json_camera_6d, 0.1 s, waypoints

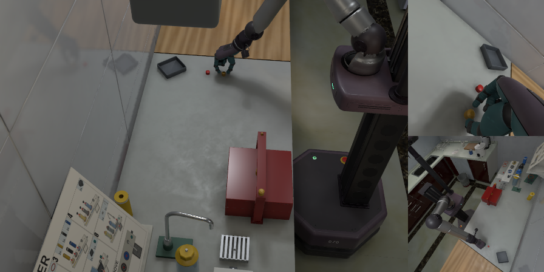R 84 -278 1990, 0 65 76, -99 -8 7, 13, tips 15 28 124, 15 66 125, 6 44 74, -10 40 66, -21 39 60. Base. Camera 1363, 0 -65 -76
{"arm": {"position": [0.084, -0.278, 1.990], "rotation": [-0.104, 0.756, -0.646, -0.995, -0.078, 0.070], "gripper": 0.013, "thumb": [0.015, 0.028, 0.124], "index": [0.015, 0.066, 0.125], "middle": [0.006, 0.044, 0.074], "ring": [-0.010, 0.040, 0.066], "little": [-0.021, 0.039, 0.060]}, "base": [0.000, 0.000, 0.000]}

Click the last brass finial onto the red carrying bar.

{"arm": {"position": [0.083, -0.273, 1.996], "rotation": [-0.099, 0.757, -0.646, -0.995, -0.071, 0.068], "gripper": 0.007, "thumb": [0.015, 0.031, 0.124], "index": [0.016, 0.061, 0.125], "middle": [0.006, 0.044, 0.074], "ring": [-0.010, 0.040, 0.065], "little": [-0.021, 0.039, 0.060]}, "base": [0.000, -0.001, 0.000]}
